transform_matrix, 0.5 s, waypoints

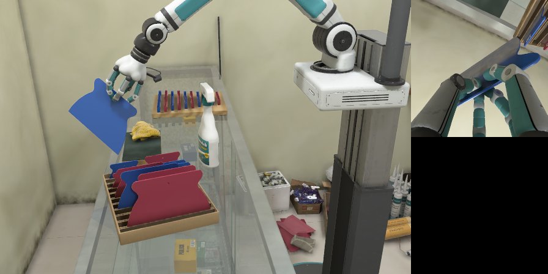R 805 81 267, 57 1 -82, 41 86 30, 1, tips 0 -8 145, 24 -9 146, 6 6 143, -6 6 143, -24 -9 146. Base. Camera 588 1426 696, -5 -92 -40, -100 7 -2
matrix: -0.710 0.414 0.570 0.805 0.512 0.859 0.014 0.081 -0.484 0.301 -0.822 0.267; gripper: 0.001; thumb: 0.000 -0.008 0.145; index: 0.024 -0.009 0.146; middle: 0.006 0.006 0.143; ring: -0.006 0.006 0.143; little: -0.024 -0.009 0.146
base: 0.000 0.000 0.000

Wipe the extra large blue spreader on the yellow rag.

matrix: -0.710 0.414 0.569 0.804 0.512 0.859 0.015 0.079 -0.483 0.302 -0.822 0.267; gripper: 0.000; thumb: 0.000 0.003 0.138; index: 0.025 -0.005 0.146; middle: -0.003 -0.003 0.135; ring: 0.003 -0.003 0.135; little: -0.024 -0.006 0.146
base: -0.002 -0.052 0.000
